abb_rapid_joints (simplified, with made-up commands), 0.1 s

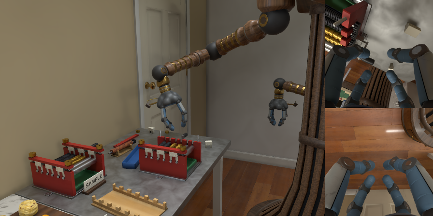R joints -50 -24 51 117 18 -101 -66, 421 -357 725, 0 -1 -100, 32 95 -1, 31, tips 0 -25 178, 26 0 179, 0 26 178, -26 0 179. L joints -13 74 107 107 -91 -83 96, 384 561 898, -36 -10 -93, 91 17 -37, 58, tips 0 39 179, 39 0 179, 0 -39 179, -39 0 179. Torso joints 413. Base. Camera -686 1362 1309, 81 -54 -23, -56 -83 -3
T_ROB_R: MoveAbsJ [-50.3,-23.7,50.9,116.7,18.1,-100.5,-65.9], v10, fine, tool0;
T_ROB_R: g_MoveTo 31.2;
T_ROB_R: Set_thumb [0.0,-25.3,178.5];
T_ROB_R: Set_index [26.4,0.4,178.9];
T_ROB_R: Set_middle [-0.3,25.5,178.4];
T_ROB_R: Set_ring [-26.1,0.2,178.5];
T_ROB_L: MoveAbsJ [-12.7,73.7,107.0,106.9,-90.8,-82.9,95.5], v10, fine, tool0;
T_ROB_L: g_MoveTo 58.1;
T_ROB_L: Set_thumb [0.0,38.8,179.0];
T_ROB_L: Set_index [39.2,-0.3,178.7];
T_ROB_L: Set_middle [-0.2,-38.9,178.7];
T_ROB_L: Set_ring [-39.2,0.0,178.5];
Set_torso [413.0];
Set_base [0.0,0.0,0.0];

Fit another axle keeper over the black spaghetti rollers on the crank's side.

T_ROB_R: MoveAbsJ [-50.2,-23.7,50.9,116.8,18.1,-100.5,-65.9], v10, fine, tool0;
T_ROB_R: Set_thumb [0.0,-25.6,178.4];
T_ROB_R: Set_index [26.7,0.0,179.1];
T_ROB_R: Set_middle [-0.3,25.4,178.4];
T_ROB_R: Set_ring [-26.0,-0.3,178.7];
T_ROB_L: MoveAbsJ [-15.5,75.4,110.0,111.0,-77.9,-77.4,79.8], v300, fine, tool0;
T_ROB_L: g_MoveTo 58.2;
T_ROB_L: Set_thumb [0.0,38.2,179.1];
T_ROB_L: Set_index [39.1,-0.5,178.8];
T_ROB_L: Set_middle [-0.2,-39.0,178.7];
T_ROB_L: Set_ring [-39.1,0.0,178.6];
